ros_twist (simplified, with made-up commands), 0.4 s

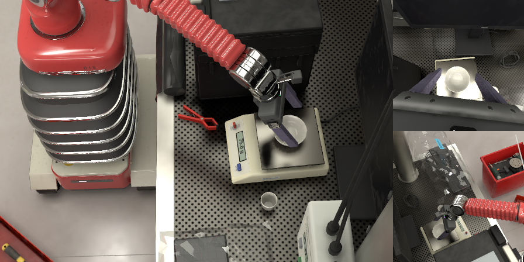R 485 688 158, 8 45 -89, 98 -18 0, 106. Camera 1271 473 1696, -45 -2 -89, 2 100 -4

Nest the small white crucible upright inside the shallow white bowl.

twist: {linear: {x: 0.099, y: -0.051, z: 0.006}, angular: {x: 0.09, y: -0.01, z: -0.04}}
gripper: {position: 0.065}
